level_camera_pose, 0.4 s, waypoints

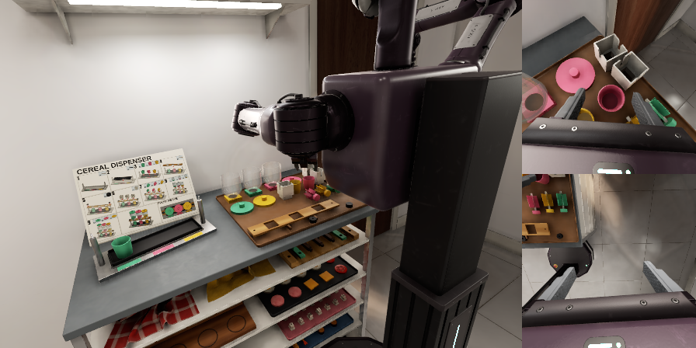R 552 145 1089, 0 100 0, 85 0 52, 110. L 182 441 1169, 18 77 61, 96 0 -29, 76. Base. Camera 1355, -3 36 93, 100 8 0
R638536522500600500585500552110 L546610542518577561596500471076 B500500500

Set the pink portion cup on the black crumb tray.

L549617545520577561595500469076
